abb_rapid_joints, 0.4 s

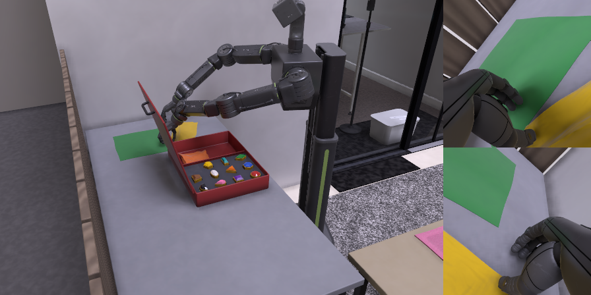R joints 84 40 -120 67 66 -27 50, 653 -291 21, 0 0 -100, 100 3 0, 35, tips 13 16 104, 17 63 106, 3 63 106, -10 63 102, -24 65 91. L joints 71 -8 -99 40 45 -53 70, 647 -69 22, 0 0 -100, -100 -2 0, 36, tips 13 -15 104, 18 -64 105, 3 -64 105, -10 -64 102, -24 -66 92. Torso joints 733. Base. Camera 457 1612 951, -4 -86 -51, -100 6 -2
T_ROB_R: MoveAbsJ [83.6,39.7,-119.5,67.0,65.8,-26.7,50.4], vmax, fine, tool0;
T_ROB_R: g_MoveTo 34.9;
T_ROB_R: Set_thumb [12.5,15.7,104.4];
T_ROB_R: Set_index [17.4,63.4,105.6];
T_ROB_R: Set_middle [3.0,63.1,105.6];
T_ROB_R: Set_ring [-10.1,63.5,102.2];
T_ROB_R: Set_little [-23.5,65.3,91.4];
T_ROB_L: MoveAbsJ [70.9,-8.2,-98.5,40.1,45.0,-53.5,69.8], vmax, fine, tool0;
T_ROB_L: g_MoveTo 35.7;
T_ROB_L: Set_thumb [12.6,-15.2,104.1];
T_ROB_L: Set_index [17.9,-63.6,104.9];
T_ROB_L: Set_middle [3.3,-63.5,105.1];
T_ROB_L: Set_ring [-10.5,-64.0,101.9];
T_ROB_L: Set_little [-23.6,-65.9,91.8];
Set_torso [733.1];
Set_base [0.0,0.0,0.0];

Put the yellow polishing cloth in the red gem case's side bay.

T_ROB_R: MoveAbsJ [89.8,43.3,-119.8,74.1,66.5,-31.3,50.3], vmax, fine, tool0;
T_ROB_R: g_MoveTo 39.6;
T_ROB_R: Set_thumb [12.6,13.4,104.4];
T_ROB_R: Set_index [17.4,65.4,105.6];
T_ROB_R: Set_middle [3.0,65.9,105.6];
T_ROB_R: Set_ring [-10.0,66.3,102.1];
T_ROB_R: Set_little [-23.5,67.3,91.4];
T_ROB_L: MoveAbsJ [75.4,-3.7,-96.7,51.0,45.4,-60.2,71.9], vmax, fine, tool0;
T_ROB_L: g_MoveTo 39.2;
T_ROB_L: Set_thumb [12.7,-13.4,104.1];
T_ROB_L: Set_index [17.9,-64.2,104.9];
T_ROB_L: Set_middle [3.4,-65.0,105.0];
T_ROB_L: Set_ring [-10.5,-65.6,101.9];
T_ROB_L: Set_little [-23.6,-68.1,91.7];
